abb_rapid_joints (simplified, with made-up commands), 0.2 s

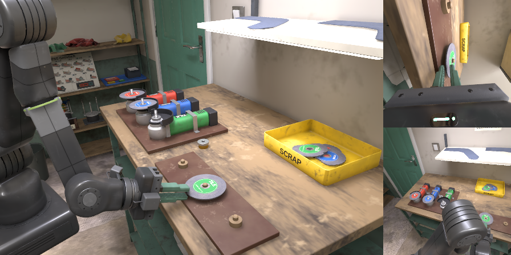R joints 74 43 121 -62 -62 105, 329 -425 32, 89 -30 -34, 32 -11 94, 12. Torso joints 360. Base. Camera -53 -884 474, 62 67 -42, 71 -70 -7
MoveAbsJ [74.0,42.5,121.2,-61.5,-61.7,105.0], v10, fine, tool0;
g_MoveTo 12.3;
Set_torso [360.1];
Set_base [0.0,0.0,0.0];

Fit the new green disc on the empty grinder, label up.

MoveAbsJ [72.7,42.7,120.3,-60.5,-61.0,105.6], v50, fine, tool0;
Set_base [0.0,-0.1,0.0];
